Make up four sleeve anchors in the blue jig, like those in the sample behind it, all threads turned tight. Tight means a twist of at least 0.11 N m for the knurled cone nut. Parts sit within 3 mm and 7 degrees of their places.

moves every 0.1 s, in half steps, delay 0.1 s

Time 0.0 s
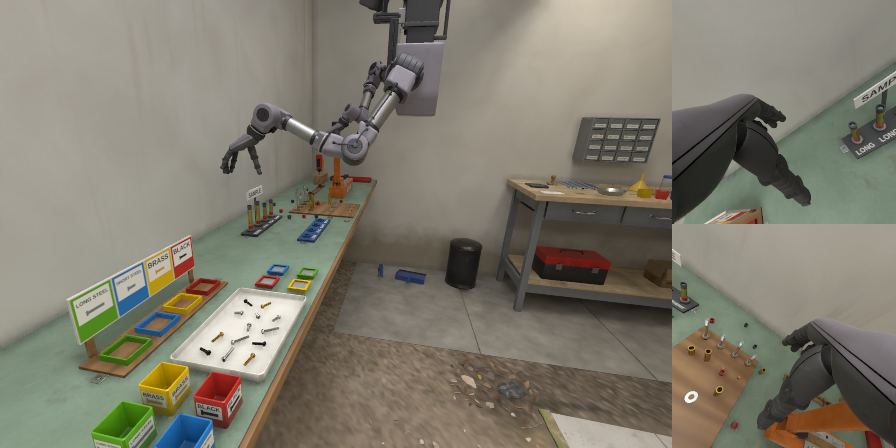C518 R495535709500600500402500520096t515488623i526605624m505606625r484606622l460602603e559431750 L417545540500600500598500480096t515512623i526395624m505394625r484394622l460398603e516524534

hold
B499501503
B495503512
B491506525
B486508538
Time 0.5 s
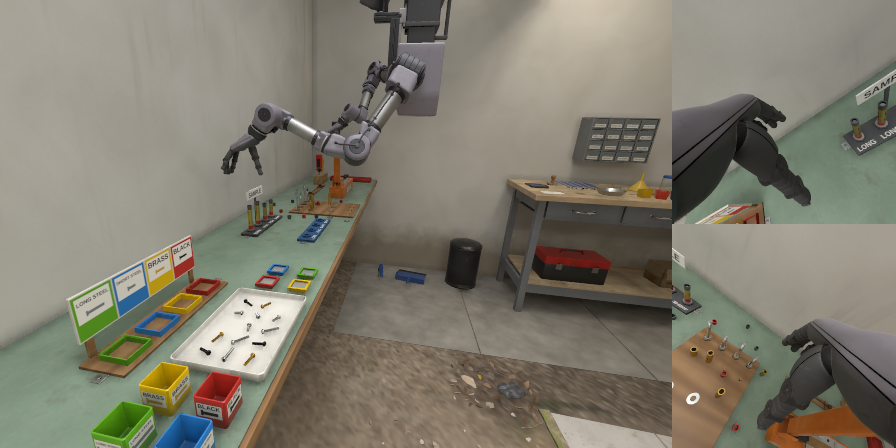C518 R493535706500600500402500518096t515488623i526605624m505606625r484606622l460602603e557431749 L419545536500600500598500482096t515512623i526395624m505394625r484394622l460398603e518524533

B481511549
B478513557
B475515565
B473515571
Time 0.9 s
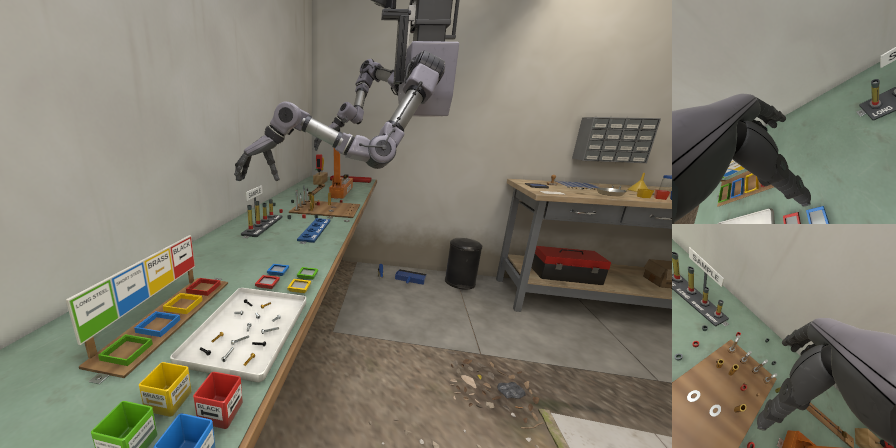C518 R488535685500600500400500502096t515488623i526605624m505606625r484606622l460602603e546431738 L441545505500600500600500497096t515512623i526395624m505394625r484394622l460398603e537524519

B471516576
B471516576
B471516575
B472516574
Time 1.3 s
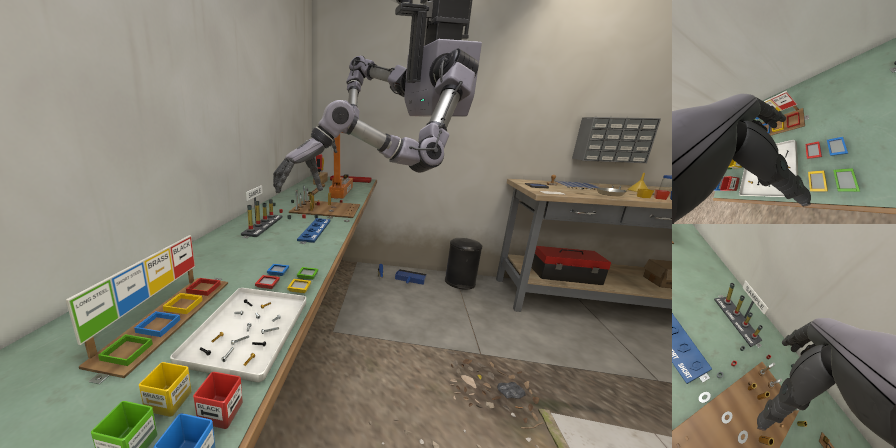C518 R485535652500600500402500480096t515488623i526605624m505606625r484606622l460602603e530431718 L480545467500600500598500520096t515512623i526395624m505394625r484394622l460398603e570524502

B474515569
B476514563
B480511552
B484509542
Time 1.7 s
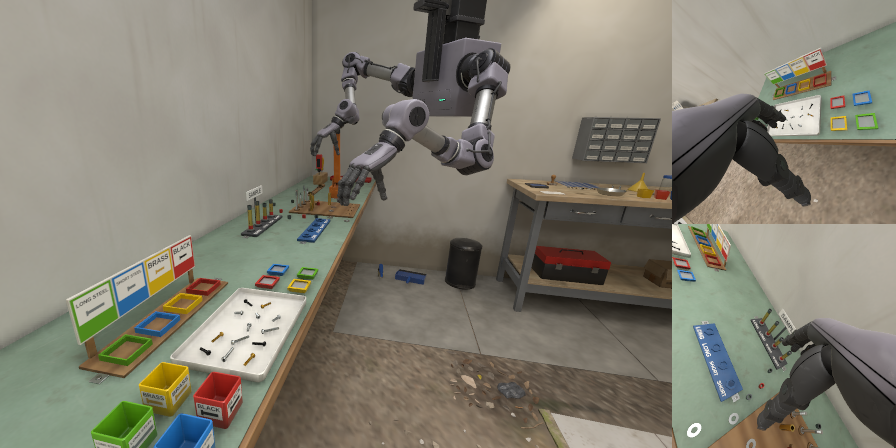C518 R490535624500600500408500461096t515488623i526605624m505606625r484606622l460602603e520431696 L522545441500600500592500539096t515512623i526395624m505394625r484394622l460398603e604524493

B488507532
B493505520
hold
hold
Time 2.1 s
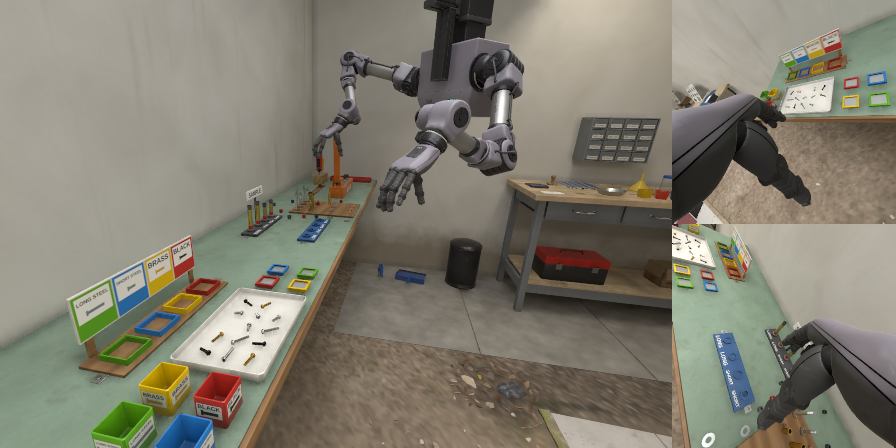C518 R494535612500600500412500453096t515488623i526605624m505606625r484606622l460602603e517431685 L541545433500600500588500547096t515512623i526395624m505394625r484394622l460398603e621524492

hold
hold
hold
hold
